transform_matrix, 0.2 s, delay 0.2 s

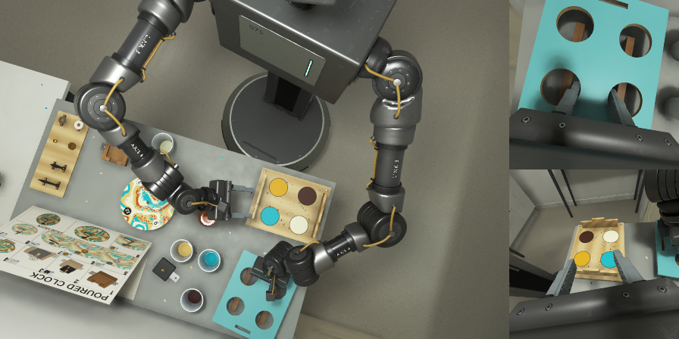R 466 96 176, -37 73 -57, 90 45 0, 64. L 662 258 43, 50 3 -87, 7 -100 0, 47. Base. Camera 514 130 1344, -12 -5 -99, -48 88 1
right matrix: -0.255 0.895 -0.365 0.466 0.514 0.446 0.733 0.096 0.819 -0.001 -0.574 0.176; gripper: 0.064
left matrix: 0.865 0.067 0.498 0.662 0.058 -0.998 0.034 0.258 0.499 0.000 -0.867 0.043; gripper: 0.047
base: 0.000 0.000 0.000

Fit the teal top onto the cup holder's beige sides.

right matrix: -0.256 0.895 -0.365 0.466 0.514 0.446 0.733 0.096 0.819 -0.001 -0.574 0.176
left matrix: 0.867 -0.008 0.498 0.649 -0.007 -1.000 -0.004 0.258 0.498 0.000 -0.867 0.080; gripper: 0.038
